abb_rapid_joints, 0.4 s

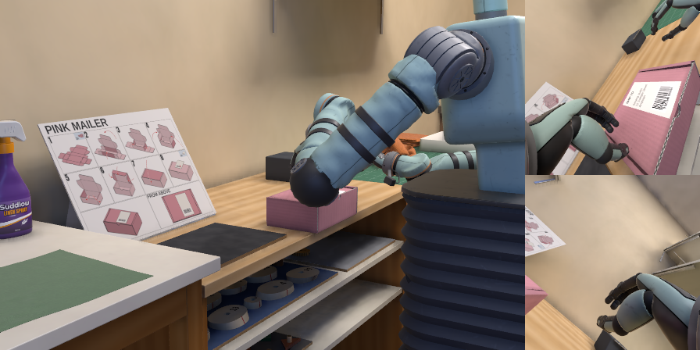R joints 2 42 -35 117 -64 -53 124, 468 -230 871, 88 5 -47, 47 -5 88, 20, tips 13 23 105, 18 55 105, 4 56 105. L joints 41 32 -46 124 51 -104 80, 434 45 874, 8 -4 -100, -93 37 -8, 28, tips 12 -19 104, 18 -60 106, 4 -59 105. Torso joints 240. Base. Camera -342 1462 1196, 52 -83 -19, -85 -53 0
T_ROB_R: MoveAbsJ [2.0,42.4,-35.2,116.6,-64.0,-53.0,124.0], vmax, fine, tool0;
T_ROB_R: g_MoveTo 20.3;
T_ROB_R: Set_thumb [12.6,22.6,104.5];
T_ROB_R: Set_index [18.1,55.4,105.3];
T_ROB_R: Set_middle [3.7,55.5,105.0];
T_ROB_L: MoveAbsJ [40.6,31.7,-46.5,124.1,51.0,-103.9,80.5], vmax, fine, tool0;
T_ROB_L: g_MoveTo 28.3;
T_ROB_L: Set_thumb [12.2,-18.9,104.0];
T_ROB_L: Set_index [17.7,-60.0,105.8];
T_ROB_L: Set_middle [3.5,-59.4,104.8];
Set_torso [239.6];
Set_base [0.0,0.0,0.0];

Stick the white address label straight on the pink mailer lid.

T_ROB_R: MoveAbsJ [2.0,42.4,-35.2,116.4,-64.2,-53.0,124.1], vmax, fine, tool0;
T_ROB_R: g_MoveTo 20.8;
T_ROB_R: Set_thumb [12.5,22.6,104.6];
T_ROB_R: Set_index [18.0,55.2,105.6];
T_ROB_R: Set_middle [3.8,56.1,105.8];
T_ROB_L: MoveAbsJ [30.2,57.5,-36.1,130.5,56.4,-70.8,53.0], vmax, fine, tool0;
T_ROB_L: g_MoveTo 28.5;
T_ROB_L: Set_thumb [12.1,-18.7,104.0];
T_ROB_L: Set_middle [3.6,-59.7,105.2];
Set_base [0.0,-0.1,0.0];
